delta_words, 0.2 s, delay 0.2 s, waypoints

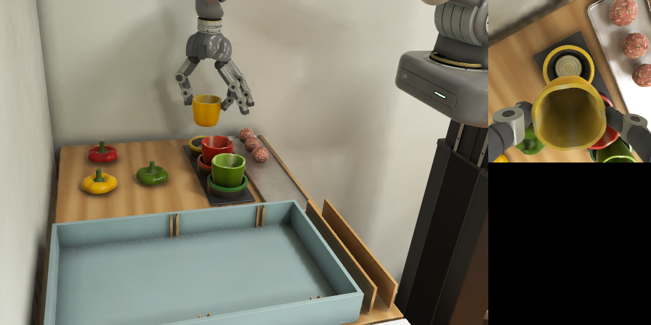R -65 431 1194, 0 100 0, 98 0 -22, 72, tips 0 -49 176, 30 106 170, 0 45 178, -30 105 171. Camera 596, 3 45 89, 100 -7 0

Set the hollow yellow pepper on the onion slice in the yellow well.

R right 3 down 45 away 18 cw 5 close 15t500503500i500500500m500494500r500500500
